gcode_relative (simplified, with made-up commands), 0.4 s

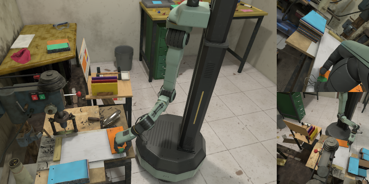R 303 413 503, 10 3 -99, 95 30 10, 10, tips 19 36 148, 20 78 150, 8 53 89, -13 48 80. Base. Camera 60 1142 1561, 16 -77 -62, -97 -23 3

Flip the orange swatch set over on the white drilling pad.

G91 G1 X0.0 Y0.0 Z6.8 A0.0 B0.0 C0.0 S10.2
